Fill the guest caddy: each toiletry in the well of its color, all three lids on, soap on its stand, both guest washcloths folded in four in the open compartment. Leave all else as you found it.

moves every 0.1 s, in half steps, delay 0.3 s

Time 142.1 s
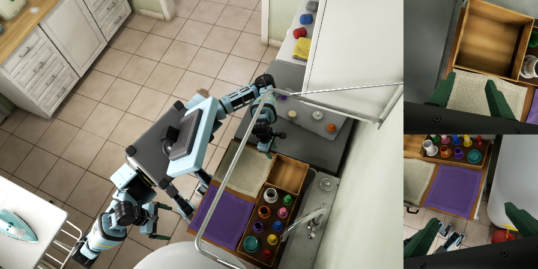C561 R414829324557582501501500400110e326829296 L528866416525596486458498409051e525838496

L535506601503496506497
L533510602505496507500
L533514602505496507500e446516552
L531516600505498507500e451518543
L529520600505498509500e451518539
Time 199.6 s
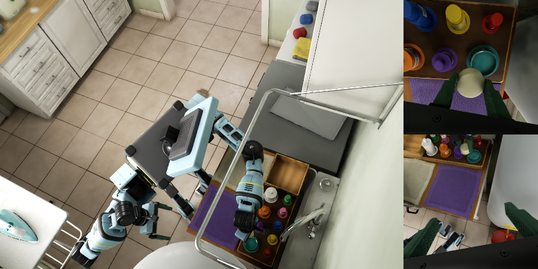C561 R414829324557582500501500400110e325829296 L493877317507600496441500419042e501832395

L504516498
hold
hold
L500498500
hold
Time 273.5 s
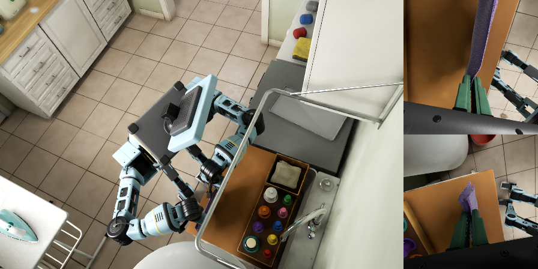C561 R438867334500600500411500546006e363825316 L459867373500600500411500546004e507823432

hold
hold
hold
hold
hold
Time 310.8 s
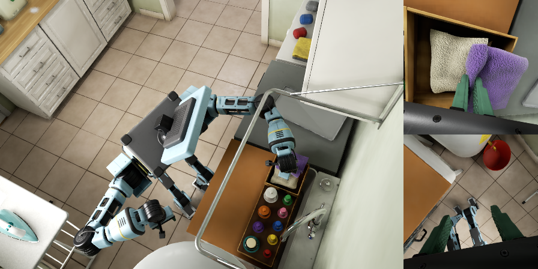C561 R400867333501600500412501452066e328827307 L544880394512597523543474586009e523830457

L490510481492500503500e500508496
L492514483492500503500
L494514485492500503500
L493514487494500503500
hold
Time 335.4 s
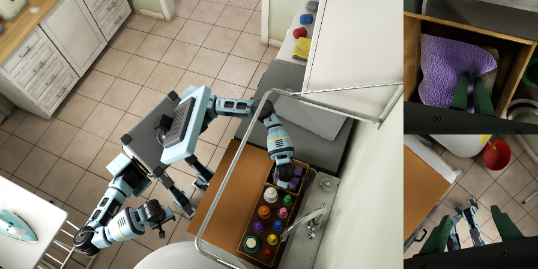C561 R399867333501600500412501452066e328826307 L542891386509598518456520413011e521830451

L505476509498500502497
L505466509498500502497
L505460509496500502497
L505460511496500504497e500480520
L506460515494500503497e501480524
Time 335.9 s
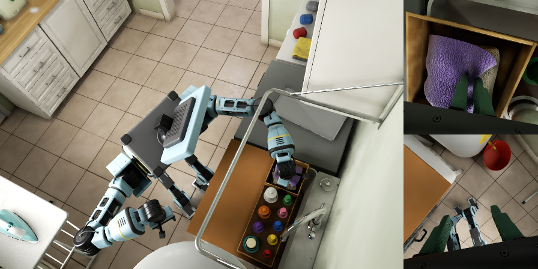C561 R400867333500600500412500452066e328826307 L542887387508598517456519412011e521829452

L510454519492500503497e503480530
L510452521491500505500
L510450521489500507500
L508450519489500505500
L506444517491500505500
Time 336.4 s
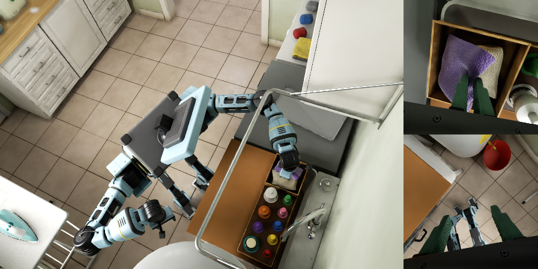C561 R400867333500600500412501452066e328826307 L544877391506599512456514412010e522824459

L500442516491500505500
L494440517491500505500
L481452526494500503497e496480536
L468470537e496484552
L459486544498500502500
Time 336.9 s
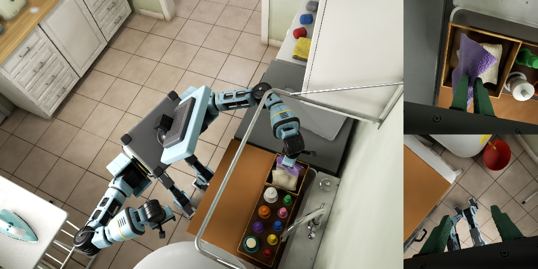C561 R400867333500600500412501452066e328826307 L545860396501600502455502411010e522820466

L459494544
L465496538
L473498527
L482498516
hold
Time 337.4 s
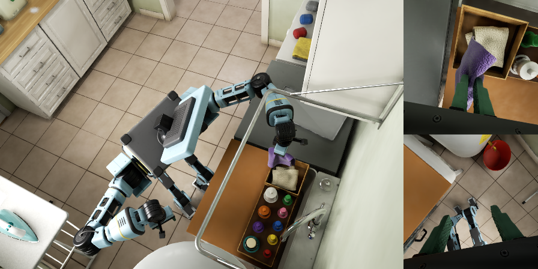C561 R400867333501600500412501452066e328826307 L536854407500600499455499411010e521817479

L500500502
hold
hold
hold
hold
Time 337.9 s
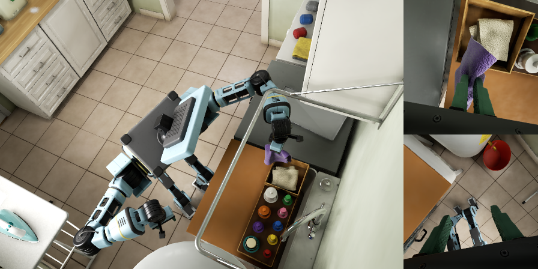C561 R400867333500600500412501452066e328826307 L533854410499600500455499411010e521818484

hold
hold
hold
hold
hold
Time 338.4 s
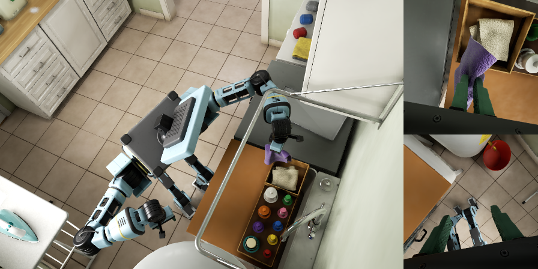C561 R400867333500600500412500452066e328826307 L533854410499600500455499411010e521818484

hold
hold
hold
hold
hold
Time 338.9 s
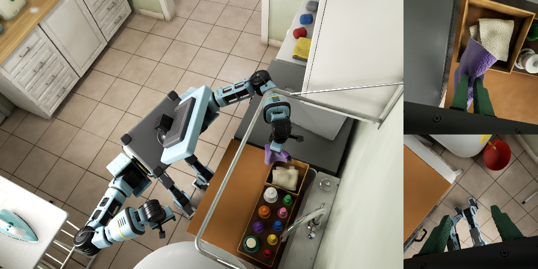C561 R400867333500600500412500452066e328826307 L533854410499600500455499411010e521818484

hold
hold
hold
hold
hold
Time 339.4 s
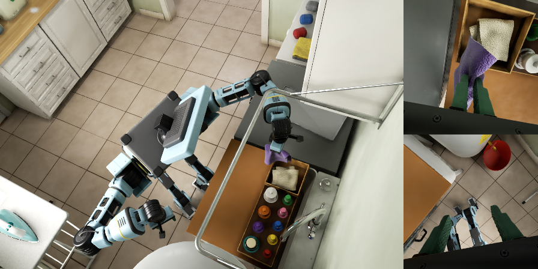C561 R400867333500600500412500452066e328826307 L533854410499600500455500411010e521818484

hold
hold
hold
hold
hold
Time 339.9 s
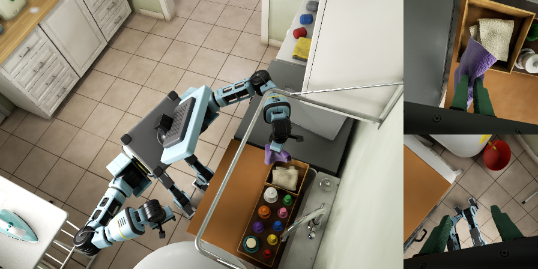C561 R400867333500600500412500452066e328826307 L533854410499600500455499411010e521818484

hold
hold
hold
hold
hold
L489500505
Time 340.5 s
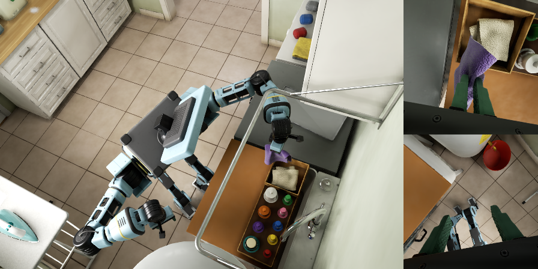C561 R400867333500600500412500452066e328826307 L533854410499600500455499411010e521818484

L477500511
L464500518
L453502523e495496528
L441504527
L432508531
L435514527
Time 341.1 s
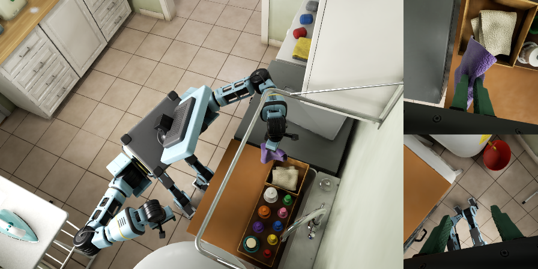C561 R400867333500600500412500452066e328826307 L527854413500600500455500411010e521818486

L442520518
L449526510
L455528507
L465524506
L477516503
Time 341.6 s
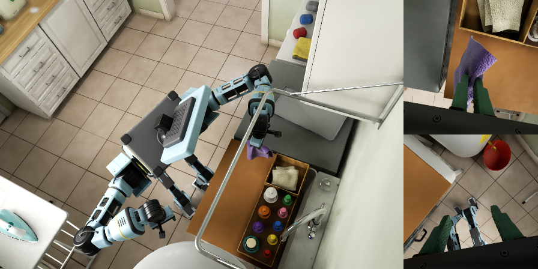C561 R400867333500600500412501452066e328826307 L510858419500600500455500411010e520819494

L488508503
L496502500
hold
hold
hold
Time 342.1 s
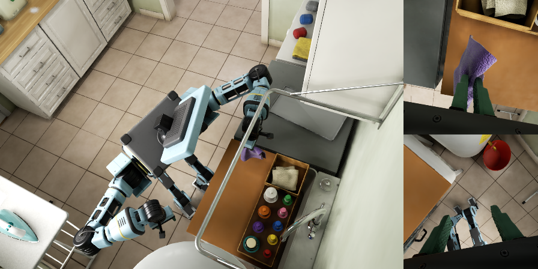C561 R400867333500600500412500452066e328826307 L503863420500600500455500411010e520821494

hold
hold
hold
hold
hold
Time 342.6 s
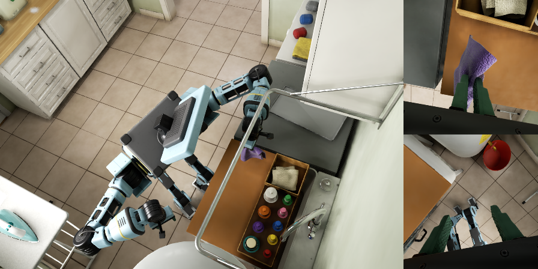C561 R400867333500600500412500452066e328826307 L503863420500600500455500411010e520821494

L496506496502500498500e499492490
L495514489506500497500e501488476
L492520481511500493500e503486458
L489524477515500492500
L487524476517500492500
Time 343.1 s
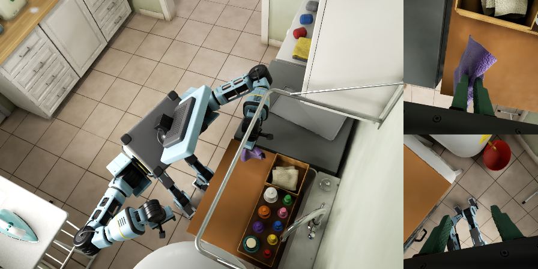C561 R400867333500600500412500452066e328826307 L503864419500600501455502411010e520820494

L487524476515500492500
L487524472513500493500
L485524470513500493500
L484524468513500493497
L482522464511500495500
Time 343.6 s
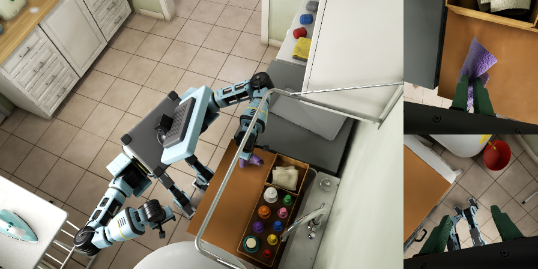C561 R400867333500600500412500452066e328826307 L500870413508599515456517412010e521817479

L482522464509500495500
L482522464509500495500
L482522464509500495500e483494438
L482520464509500495500
L482520466506500497500
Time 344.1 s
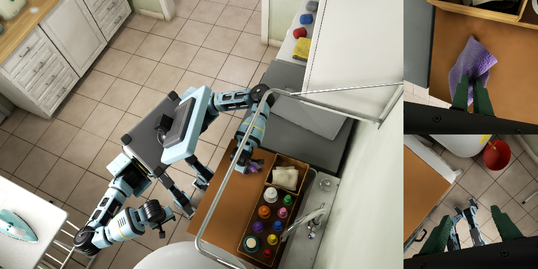C561 R400867333500600500412500452066e328826307 L495876404513596526457529414010e519816461

L484522468504500498500
L484522468504500498500
L484522468504500496500
L484522468504500496500
L484522468504500498500
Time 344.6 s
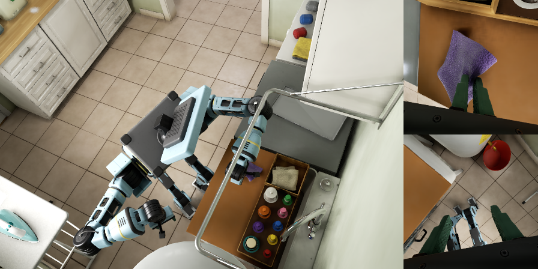C561 R400867333500600500412500452066e328826307 L491882394516593532458536417009e515816446

L485522470502500498500
L485520470
L487518472
L487518474
L487518476
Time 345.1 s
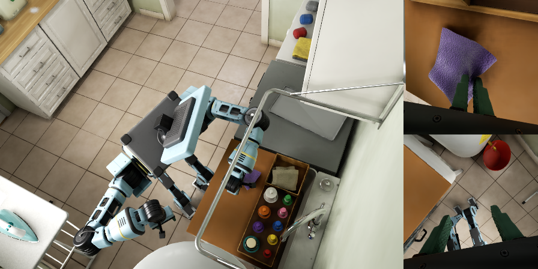C561 R400867333500600500412500452066e328826307 L486888386518592536459540418009e511820434

L489516477
L489516477
L490512481e484504478
L493508489
L498502496500500500500
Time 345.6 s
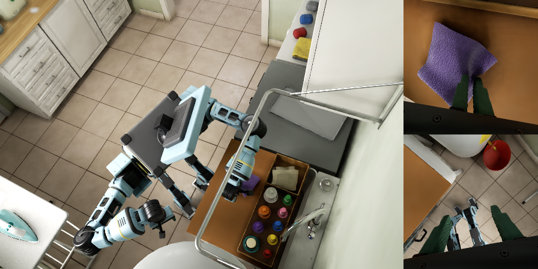C561 R400867333500600500412500452066e328826307 L483893379518592536459540418009e507824426

hold
hold
L498502498500500500509
L497502494500500500519
L495500491
L495496489498500502500
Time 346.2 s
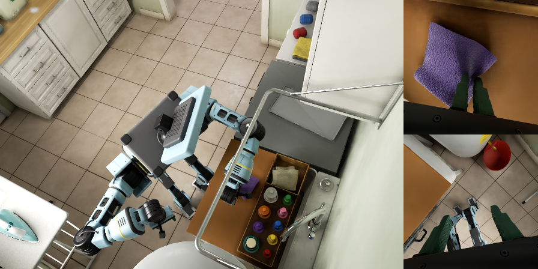C561 R400867333500600500412500452066e328826307 L482895376518592536459540418009e505825424

L495488489496500504500
L497480492494500503500
L497470494494500503500
L498462496492500503505
L506460503489500505500
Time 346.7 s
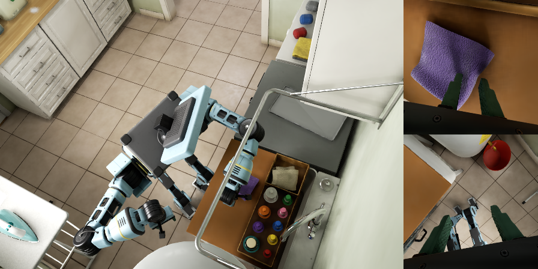C561 R400867333500600500412500452066e328826307 L481894374517592534458538418028e504825423

L515458514485500508511
L525452525481500510500e536474569
L535448532479500512504e541476583
L546454537479496512500e542486591
L560464541481494510504e539496595
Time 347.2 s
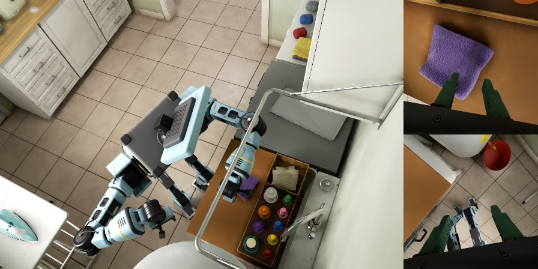C561 R399867333501600500412501452066e328826307 L482884374512596525457528414042e508820430

L573476545485492506500
L579484545485490506503
L584486544485488506500
L584488544487490505500
L580492539489490505500e510514572
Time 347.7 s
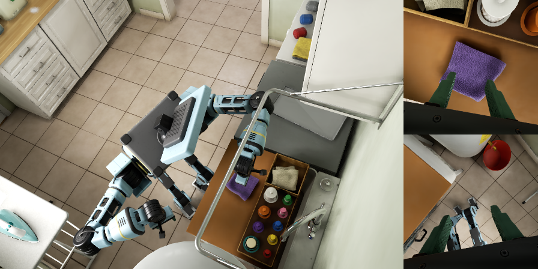C561 R400867333501600500412501452066e328826307 L494873384504600508458509410050e518817454

L577498533489490505500e507516563
L574506525490490503500e504516549
L573512516490490503500
L569518510492490503500
L568520508492490501500
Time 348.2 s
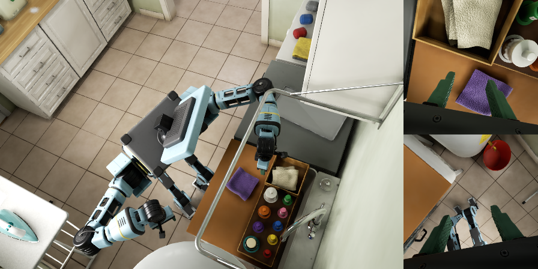C561 R399867333501600500412501452066e328826307 L518870396497600494468493405053e523822476

L562518507494492501500
L552516506494492501500
L538512502496494500500
L526508503498496500500
L514504502498498500500
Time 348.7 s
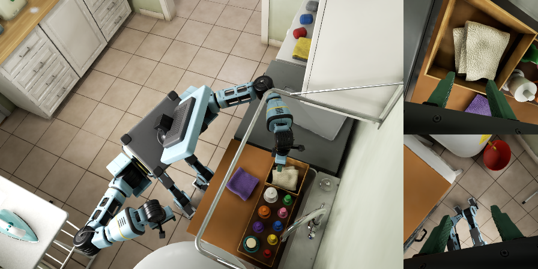C561 R400867333501600500412501452066e328826307 L537875399496599486477485404053e524828483

hold
hold
hold
hold
L498508500500496500500
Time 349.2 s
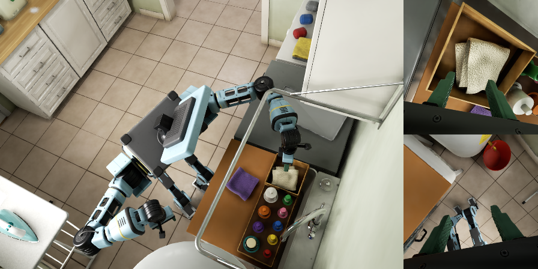C561 R400867333501600500412500452066e328826307 L543877400496598483480482404053e524830483

L494518497500490500503
L492530497502486500500
L492536497502486500500
L494534497500488500500
L496532500e500502504
L498534502500498500500e500502504
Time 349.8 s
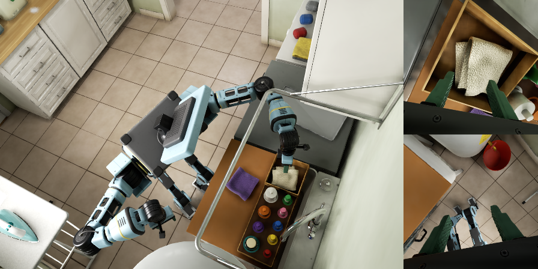C561 R400867333500600500412500452066e328826307 L542880400497599483487483402056e524831483

L498532500e502512500
L500532500e502514500
L500534500
L500532500
L500526500
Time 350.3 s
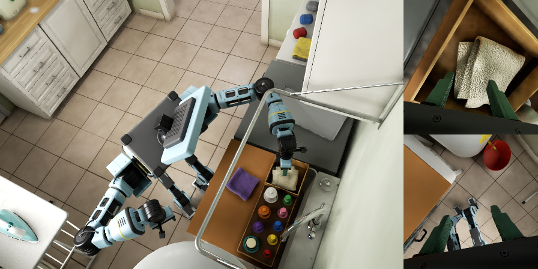C561 R399867333501600500412501452066e328826307 L541890399498599483492483402056e525833484

L500518500
hold
hold
hold
hold
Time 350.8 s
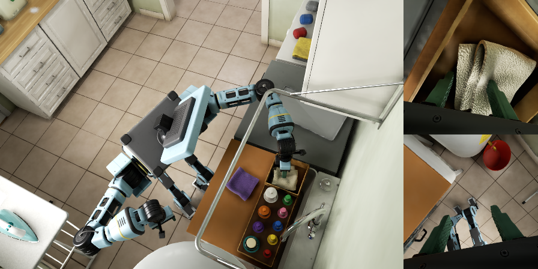C561 R399867333501600500412501452066e328826307 L541896399498598482492482402056e525836484

L502510500498500500500
L502508500492500501496
L502508500494500501500
L500508500496500502494
hold
L502506502498500500494
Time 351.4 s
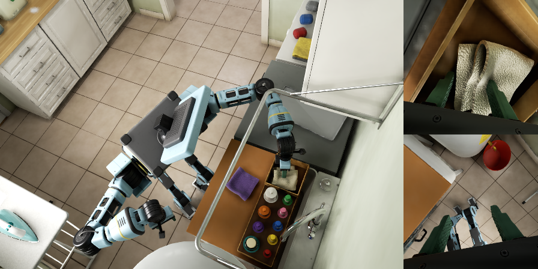C561 R399867333501600500412501452066e328826307 L541896399498597477492477403052e525837486

L502506500498500500500
L502508502498498502495
L502508502496498502500
L502508502496500500495
L502506502496500500500
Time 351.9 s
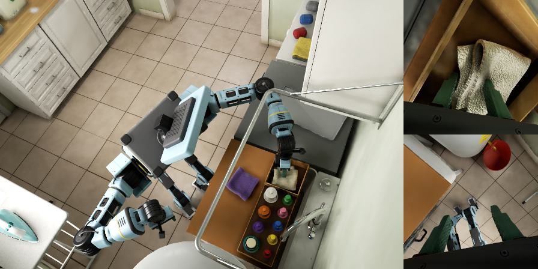C561 R399867333501600500412501452066e328826307 L540896398498596473492473404040e525838488

L502506502496500502495
L502508502494500501500
L502508502494500501495
L502506502492500501500
L500506502492500501494
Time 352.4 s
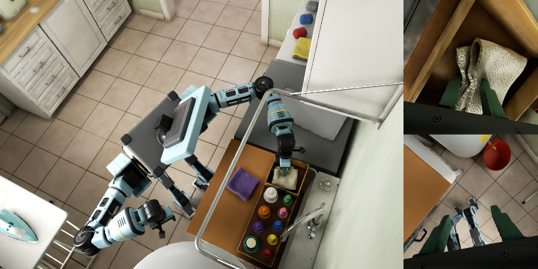C561 R399867333501600500412501452066e328826307 L541896398497594467492467406031e524839490

L500506502490500501500
L500506500490500501500
L500506500494500501500
hold
hold
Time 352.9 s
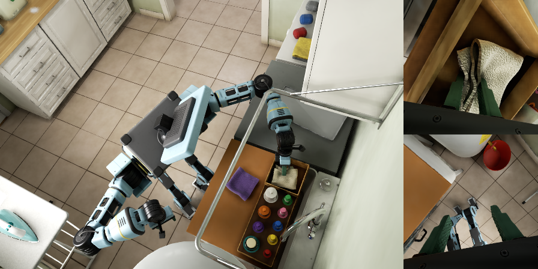C561 R399867333501600500412501452066e328826307 L541896398497591459493459409024e523840495

L500506500502500500495
hold
hold
hold
L498506500500500502494
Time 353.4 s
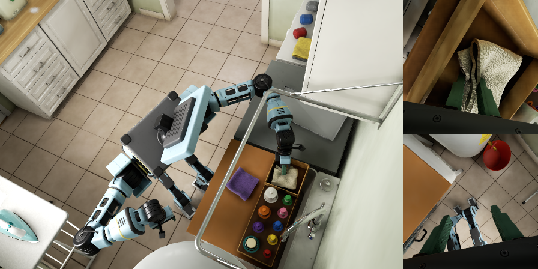C561 R399867333501600500412501452066e328826307 L541896398497590456493456411020e523841496

hold
L498508500502500500494
hold
L498510500502500502495
hold
L498510500502502500495
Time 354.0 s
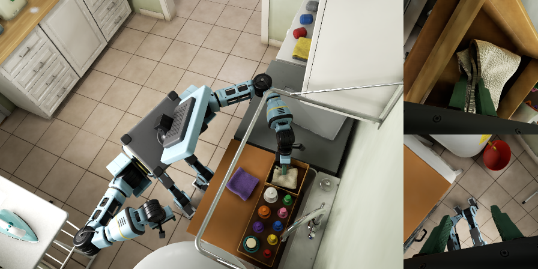C561 R399867333501600500412500452066e328826307 L541895398497589455493455411015e523841497

hold
hold
L498500498506502503500
L498490496510502501500
L501482492510504499500
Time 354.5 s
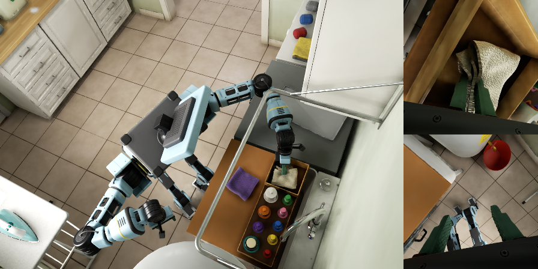C561 R399867333501600500412501452066e328826307 L541895397497589455492455411013e523841497

L501476492510506499504
L501476492510506499500
L503480494510506499500e505482474
L501484494510508497500e501478474
L501484494510508497500e503486472
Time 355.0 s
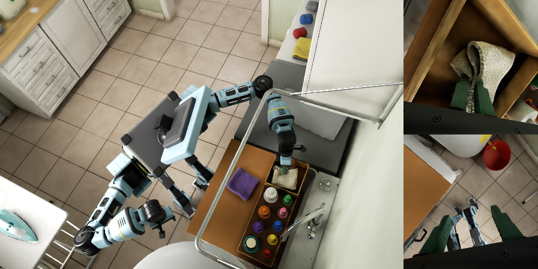C561 R399867333500600500412500452066e328826307 L541891396495592461490461408011e524839492

L501484492510508497504e501486474
L501486494510508497500e501486476
L501484494510508497500
L501484494510510499500
L503488494508508499500
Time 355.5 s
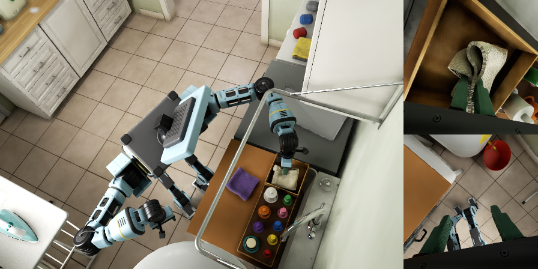C561 R400867333500600500412500452066e328826307 L541887394495595471483470406011e525835485

L501490494506506499500
L500494498504504498500
hold
hold
hold
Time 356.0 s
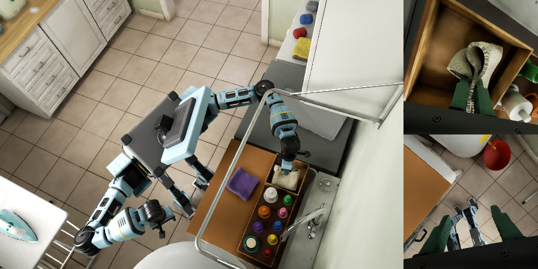C561 R400867333500600500412500452066e328827307 L542883393494598479476478405011e525832479

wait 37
L502496500504502498500
L502492498506506499500
L502486498506508497500
L502484498508508497500
L504484498508508497500
L504484498508508497500
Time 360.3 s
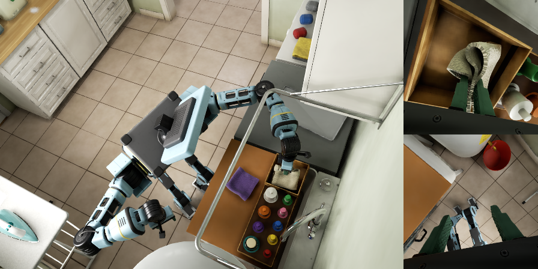C561 R400867333500600500412500452066e328827307 L542882393494598482473481406011e525831477

L504484498508510497500
L504484500508510497500
L504484500508508497500
L504482500511508495500
L504482502511508495500
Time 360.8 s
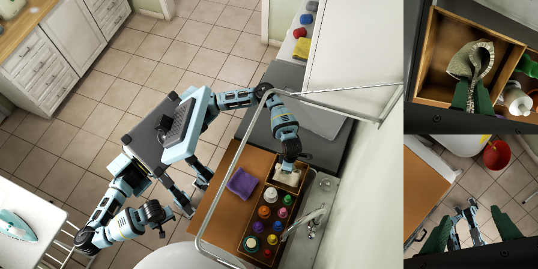C561 R400867333500600500412500452066e328827307 L543877392496599489466488407011e524828472

L504482504511506495500
L505482507511506495500
L505482507511506495500
L504484504508506497500
L504486502506504497500
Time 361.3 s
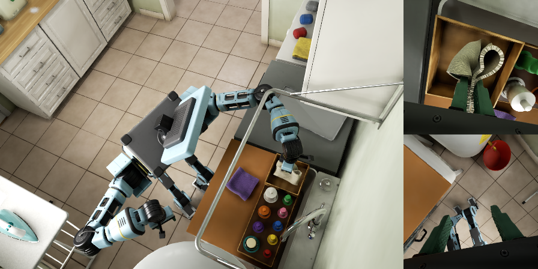C561 R400867333500600500412500452066e328827307 L544873393499600498459498409011e523825468

hold
hold
L500500500500502500500
hold
hold
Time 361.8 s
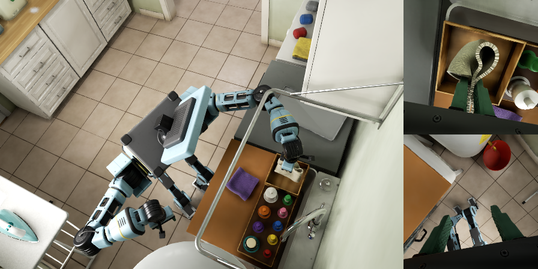C561 R400867333500600500412500452066e328827307 L545869394502600504456505410011e522823465

hold
hold
hold
hold
hold
